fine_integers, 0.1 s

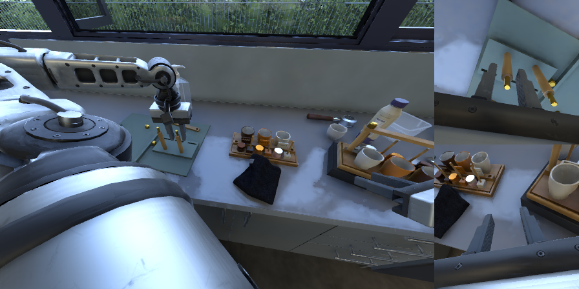R 502 -53 124, 40 71 -58, 87 -49 0, 41. L 248 429 102, 1 1 -100, -70 71 0, 31. Base. Head 48 45. Camera 95 60 438, 48 52 -71, 74 -67 0
50215,-5320,12354,-21009,-12369,-10917,4100,24775,42944,10188,-11878,28988,40,3090,0,0,0,8308,7855

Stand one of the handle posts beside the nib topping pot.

50216,-5336,12360,-21007,-12369,-10917,4100,24772,42942,7888,-11875,28958,40,3090,-2,1,-4,8305,7852
